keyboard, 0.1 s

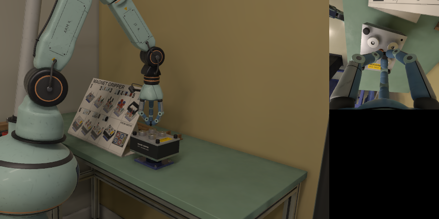R -39 312 1193, 1 100 6, 85 -4 52, 8, tips 0 -11 146, 12 6 146, -10 7 146. Base. Camera 472, 1 22 98, 100 -5 0

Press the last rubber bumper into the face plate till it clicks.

> d2 f5 w16 x8
